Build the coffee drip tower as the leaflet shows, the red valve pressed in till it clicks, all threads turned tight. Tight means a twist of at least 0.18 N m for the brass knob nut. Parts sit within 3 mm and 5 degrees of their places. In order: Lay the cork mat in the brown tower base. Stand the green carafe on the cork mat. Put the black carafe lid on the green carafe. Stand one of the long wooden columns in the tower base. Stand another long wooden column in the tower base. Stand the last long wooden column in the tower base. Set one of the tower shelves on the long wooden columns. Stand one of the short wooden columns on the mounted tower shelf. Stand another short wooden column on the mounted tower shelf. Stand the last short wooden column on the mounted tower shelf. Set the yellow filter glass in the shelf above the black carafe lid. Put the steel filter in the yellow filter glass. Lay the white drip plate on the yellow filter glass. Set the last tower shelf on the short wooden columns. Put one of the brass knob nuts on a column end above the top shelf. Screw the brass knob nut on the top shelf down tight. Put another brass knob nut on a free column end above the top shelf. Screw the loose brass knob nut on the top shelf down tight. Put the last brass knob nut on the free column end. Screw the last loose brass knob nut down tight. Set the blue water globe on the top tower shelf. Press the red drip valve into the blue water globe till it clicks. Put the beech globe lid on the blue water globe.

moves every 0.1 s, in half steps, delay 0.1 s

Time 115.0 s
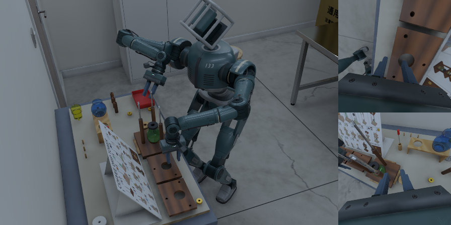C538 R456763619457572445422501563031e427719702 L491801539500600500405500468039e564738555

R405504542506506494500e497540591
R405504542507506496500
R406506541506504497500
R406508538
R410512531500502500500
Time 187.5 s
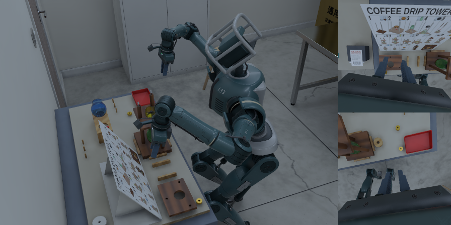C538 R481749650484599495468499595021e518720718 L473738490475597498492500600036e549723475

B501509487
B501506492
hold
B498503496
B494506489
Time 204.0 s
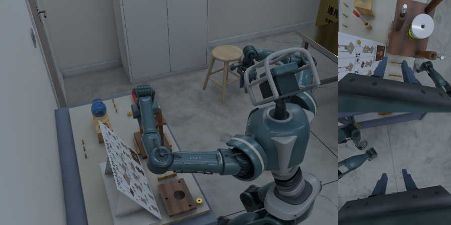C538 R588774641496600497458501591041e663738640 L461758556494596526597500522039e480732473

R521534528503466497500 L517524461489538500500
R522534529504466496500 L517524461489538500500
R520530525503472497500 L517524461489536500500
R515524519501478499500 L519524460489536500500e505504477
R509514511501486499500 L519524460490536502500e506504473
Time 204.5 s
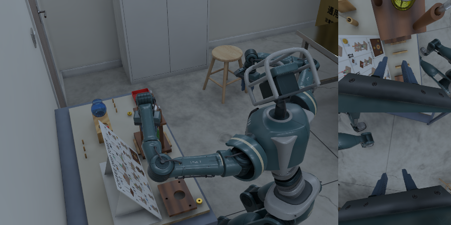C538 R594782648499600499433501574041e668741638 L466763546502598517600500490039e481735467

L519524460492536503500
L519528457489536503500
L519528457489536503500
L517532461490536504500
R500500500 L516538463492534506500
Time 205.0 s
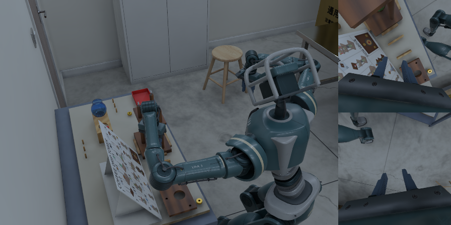C538 R595785650500600499427501568041e668742638 L472771534504600506589499454039e482737460

L513538469493530504500
L508534480494524503500
L504522490497514503500
L501508496499506501500
L500502500
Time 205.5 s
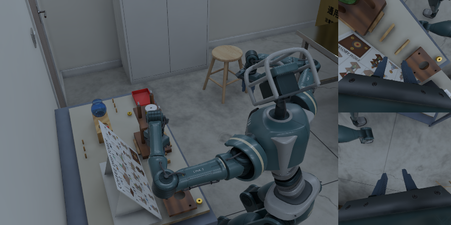C538 R595785650500600499427501569041e668742638 L475780527500600500574499433039e484741454

hold
hold
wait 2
B501498504
B504494510
B506490518
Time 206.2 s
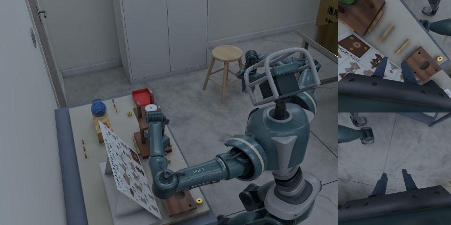C538 R595785650500600499427501568041e668742638 L475780526500600499574499433039e485741454

B508487525
B511484532
B513480538
B515477544
B517474550
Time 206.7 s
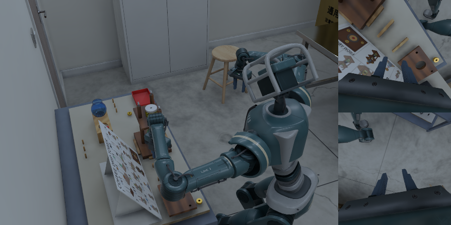C538 R583785658500600499420501560041e657742654 L476781522500600499581499441039e493741451

B519471555
B520469559
B522468563
B523466567
B524465569
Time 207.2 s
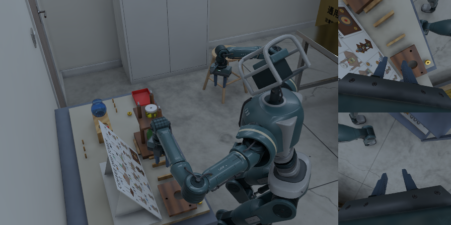C538 R556785669500600499409501542041e629742681 L480780514500600499591499459039e512741448

B525465569
B525464571
B525464571
B525464570
B524464570
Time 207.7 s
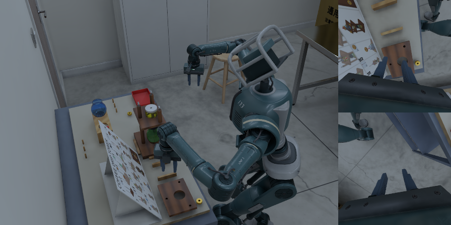C538 R523785675501600499402501519041e586742706 L487780506501600500598499483039e536741450

B523466567
B522468563
B521469561
B520471557
B518474551
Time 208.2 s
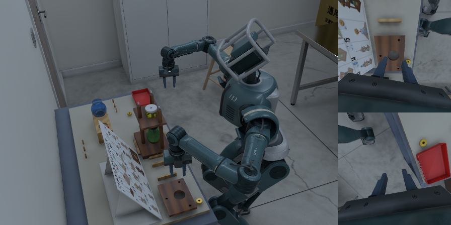C538 R484785671501600500400501491041e541742718 L497780499501600500599499511039e558741458

B515476545
B513479540
B511482534
B509486527
B507489520
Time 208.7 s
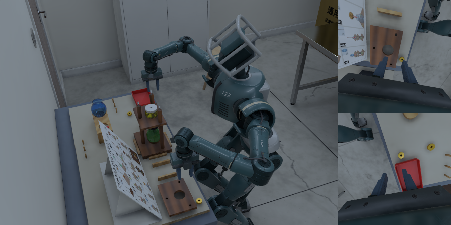C538 R462785664501600500403501474041e511742719 L504780496501600500596499527039e570741466

B504493513
B502497506
hold
hold
hold
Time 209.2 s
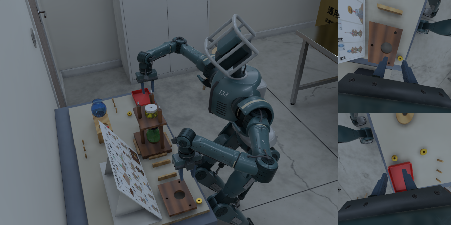C538 R457785661501600500405501470041e503742719 L506780496501600500595499531039e573741469

L500520500
L499542501
L499568501
L499582501
L500572500
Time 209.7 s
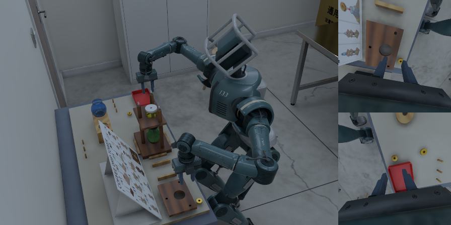C538 R457785661501600500405501470041e503742719 L505787496501600500595499531039e574743468

L500550500
L500524500
hold
L500500500
hold
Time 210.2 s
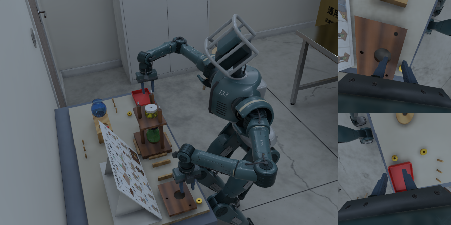C538 R457785661501600500405501470041e503742719 L505801496501600500595499531039e574746468

L500502500
L500516500500498500500
L500530500
L500532500
L499526501
L500518500
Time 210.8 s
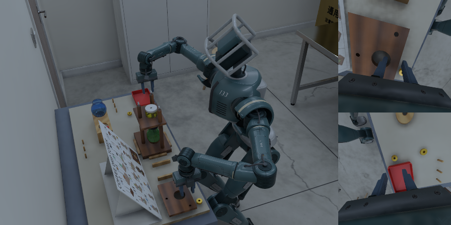C538 R457785661501600500405501470041e503742719 L505807496501600500595499532039e574748468

L500512500
hold
hold
L500500500500500500472
hold
hold
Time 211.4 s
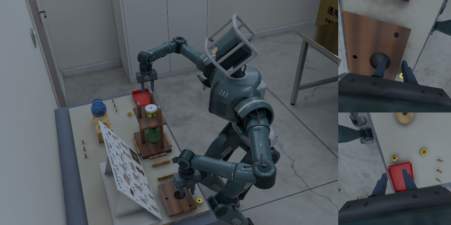C538 R457785661501600500405501470041e503742719 L505809496501600500595499532039e574748468

hold
hold
hold
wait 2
L500486500
L500472500
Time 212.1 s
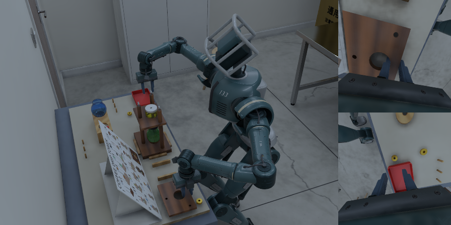C538 R457785661501600500405501470041e503742719 L505809496501600500595499532023e574748468

L500466500
L500468500
L499480499
hold
hold
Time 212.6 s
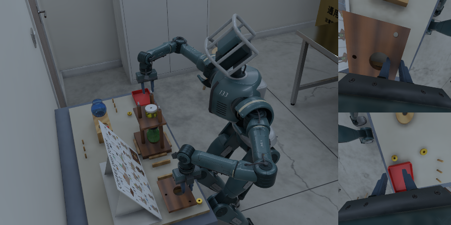C538 R457785661501600500405501470041e503742719 L505802496501600500595499532023e574747468

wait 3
L500500503
hold
L500500500
hold
hold
R497514500 L496482513
R494528500 L491464530e480482503
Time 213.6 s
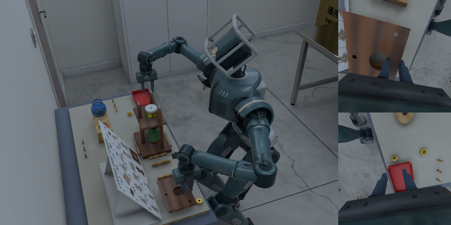C538 R457785661501600500405501470041e503742719 L505802496501600500595499532023e574747468

R494534500 L483442550
R497530500 L480426561
R500518500 L479420568
L479420568501500501500
R500500500 L478418570
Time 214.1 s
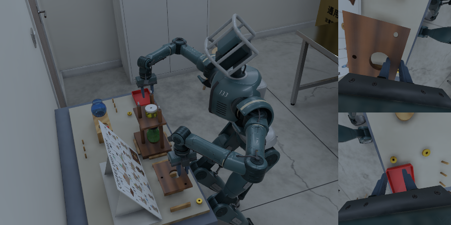C538 R456792661501600500405501470041e503743719 L501786509501600500595499532023e563741470

L479420568
L479420568e437454534
L478418567e446438540
L476416569e454426545
L479418568e465418552
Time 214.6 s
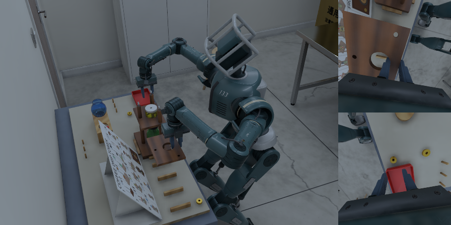C538 R456792661501600500405501470041e503743719 L495764528501600500595499532023e547728478

L481418567e469422556
L481420567e473426560
L478434567e472438562
L475448570e466456562
L474462577e459470566
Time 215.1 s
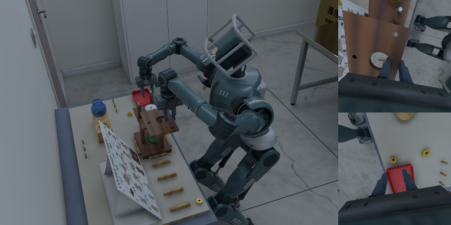C538 R456792661501600500405501470041e503743719 L489742547501600500594499533023e537708494

L471478586e458478570
L468492594e457482578
L466504597e455490582
L466512597e457498583
L466518594e463502583
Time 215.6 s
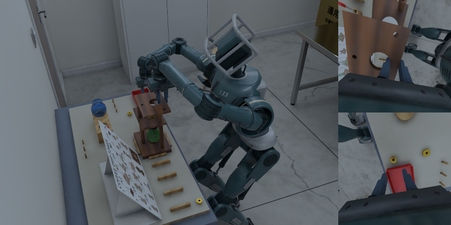C538 R456792661501600500405501470041e503743719 L481737568501600500594500533023e525702515

L474520574e473506566
L484520549e483508541
L493512521e492504517
L497504506e497502503
hold
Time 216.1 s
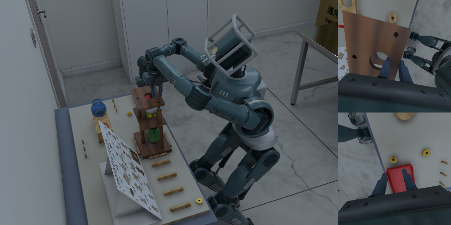C538 R456792661501600500405501470041e503743719 L474742588500600499595500533023e519703530

hold
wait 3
L500498497
hold
L500498500
hold
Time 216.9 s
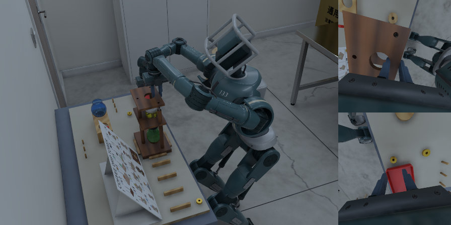C538 R456792661501600500405501470041e503743719 L474742588500600500594500533023e519704530

hold
L501504499
L503510497
L501512499
L500510500
L500510500
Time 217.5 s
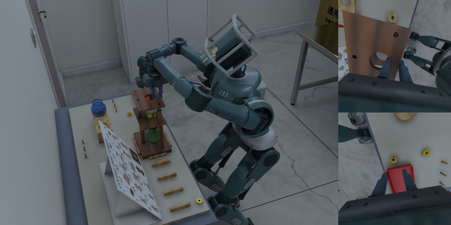C538 R456792661501600500405501470041e503743719 L474743587500600500595500533023e518704529

L500508500
L500504500
hold
hold
L499502501496500499500
L499504504
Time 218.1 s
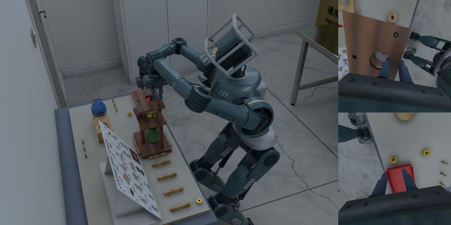C538 R456792661501600500405501470041e503743719 L474745587500600500594500533023e518705529

L497504500497500500500
L497502497
L501502496
L504504496
L504504498
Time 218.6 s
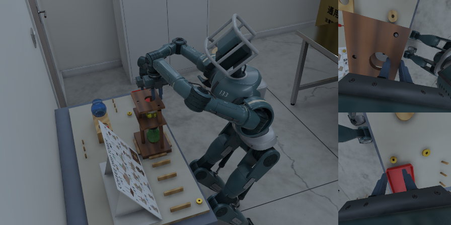C538 R456792661501600500405501470041e503743719 L474746587501600498595500533023e518705529

L503502503
L502502504
L499504504
L496504502
L496502496
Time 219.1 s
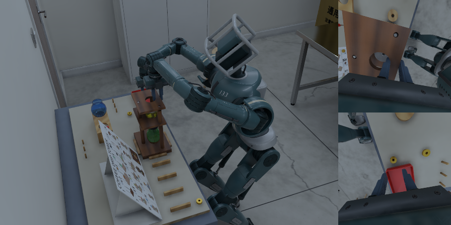C538 R456792661501600500405501470041e503743719 L474747588501600497594500533023e517705530

L498502496501500501500
L501502499503500503500
hold
hold
L501498501
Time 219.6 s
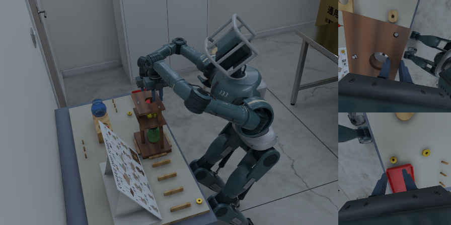C538 R456792661501600500405501470041e503743719 L474748587500600499595500533023e518706528

hold
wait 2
L500506500
L500510500
hold
L500502500
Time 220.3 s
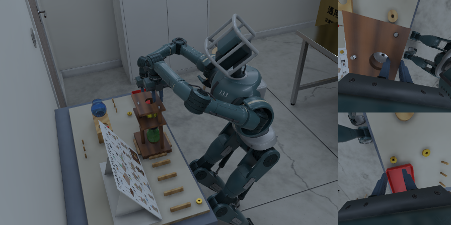C538 R456792661501600500405501470041e503743719 L474749587500600499595500533023e517706528

hold
hold
L499500501500500500513
hold
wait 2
R500508497 L501490499
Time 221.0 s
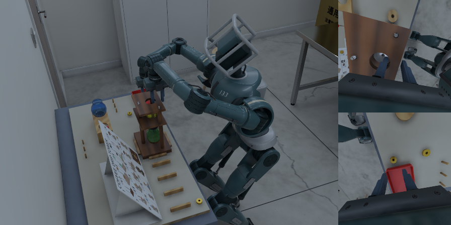C538 R456792661501600500405501470041e503743719 L474749587500600498595500533036e517706528

R503522491 L500472500
R505536486 L501460493
R507548479 L507462479
R505548480 L513468452
R502536486501500501500 L521472423e531486438
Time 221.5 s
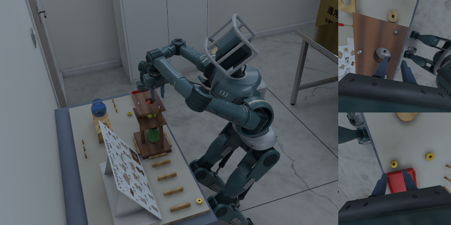C538 R457799658501600500405501470041e501745718 L475742585500600499595500533036e519704528

R501520493 L527476405e540490423
L531482397e545498418
L531490397e557492422
L533498396499500499500e562496426
L534504397e557510425
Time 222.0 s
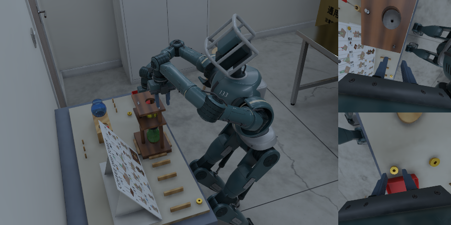C538 R457805656500600500405500470041e500746717 L482737560500600499595500533036e531701507

L536508396e556522426
L536510399e561524433
L537510397e571516440
L534510403e569514450
L533510407
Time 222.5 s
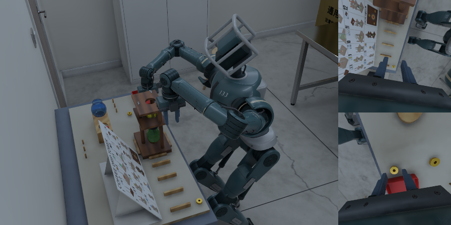C538 R457804656500600500405500470041e500746717 L493739532500600499595500532036e548706488

L525512427
L514514459
L508512483
L503506494
hold
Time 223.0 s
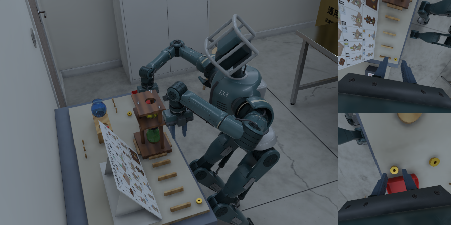C538 R457805656500600500405500470041e500746717 L499742516501600499595500532036e559712480

hold
hold
hold
R501516501
R501532501
R501534501
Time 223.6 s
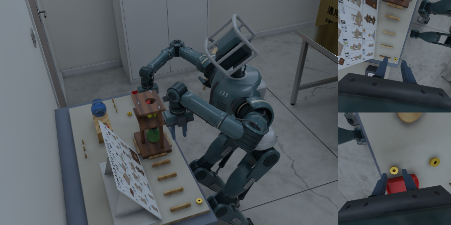C538 R457806656500600500405500470041e500746717 L499742516501600499595500532036e559712480

R500528500
R499518499
R500510500
R500506500
hold
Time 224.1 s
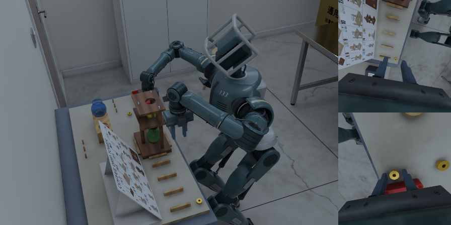C538 R458812656500600500405500470041e500748717 L499742516501600499595500532036e559712480

hold
R501500499499500499481
hold
R500500500500500500500
hold
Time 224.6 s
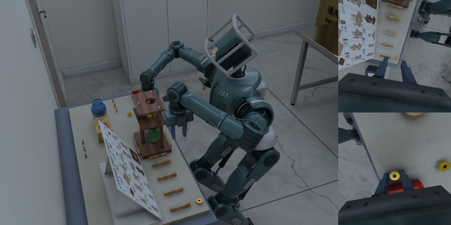C538 R458813656501600500405501470027e500748717 L499742516501600499595500532036e559712480

hold
R500500500500500500495
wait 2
R500486500
R500472500
R500466500
R500468500
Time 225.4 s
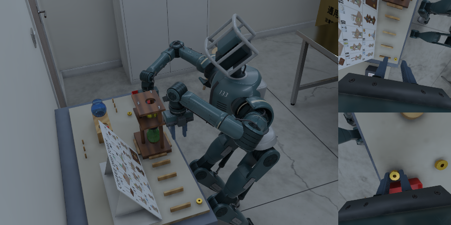C538 R458810656501600500405501470025e500747717 L499742516501600499595500532036e559712480

R500482500
R500494500
hold
R500500500
R500498500
R500484497500498500500
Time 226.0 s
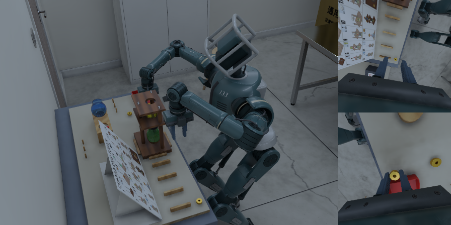C538 R458805656501600500405501470025e501746717 L499742516501600499595500532036e559712480

R500466489500496500500
R501446470500492500500e481482485
R503428453500488500500e468472473
R503418445500484500500e461468463 L500502500
R501416443500482500500
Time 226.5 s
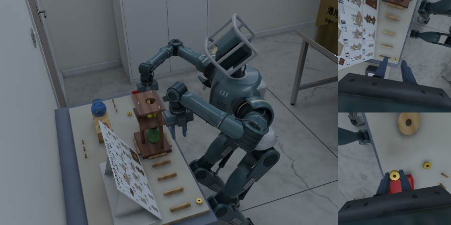C538 R458794650501600500407500464025e497743714 L499742516501600499595500532036e559712480

R503414445500480500500
R501412446500480500500
R500412448500480500500
R502412449500480500500
R503412448500478500500e477444448
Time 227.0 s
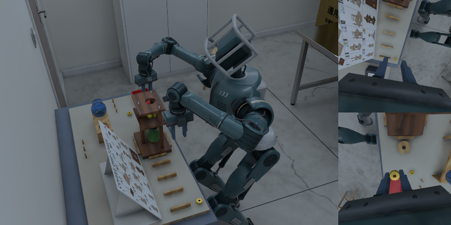C538 R458770635500600500415500448025e486733702 L499742516501600499595500532036e559712480

R504414446500478500500e490424446
R507418443500480500500e501414446
R513424437500482500500e506420442
R518436432500484500500e507428440
R521452434500486500500e506446442
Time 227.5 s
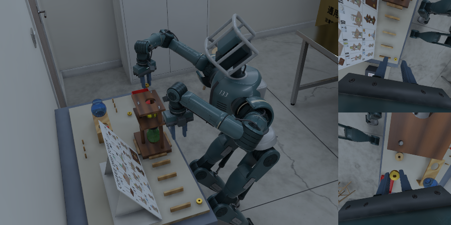C538 R460747619501600500427501432025e484714687 L499742516501600499595500532036e559712480

R518472449500490500500
R513490469499494499500
R505498486
R501500496
hold
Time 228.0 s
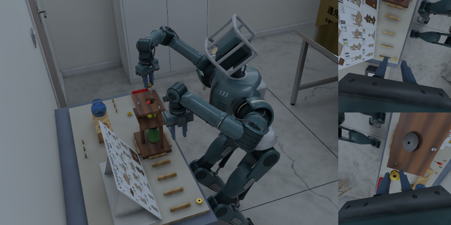C538 R464740608501600500432501426025e484706676 L499742516501600499595500532036e559712480

hold
R505502489
R509504479
R509504479500500503500
R507504484
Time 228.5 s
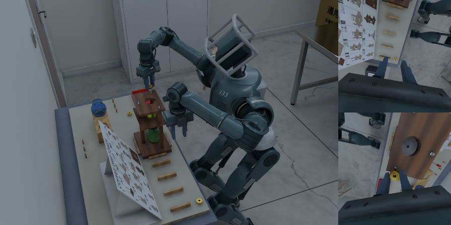C538 R465740604501600500432501426025e484706674 L499742516501600499595500532036e559712480

R504506493
R500510497
R499510501
R500510500
R500510500
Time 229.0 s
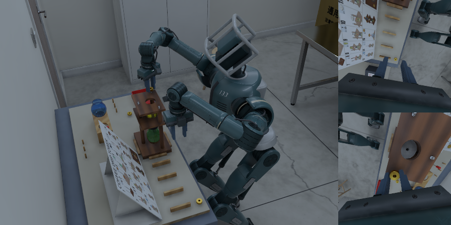C538 R466742603500600500432500426025e483706673 L499742516501600499595500532036e559712480

R500508500
R500504500
R500504500
hold
hold
R500504500500542500500
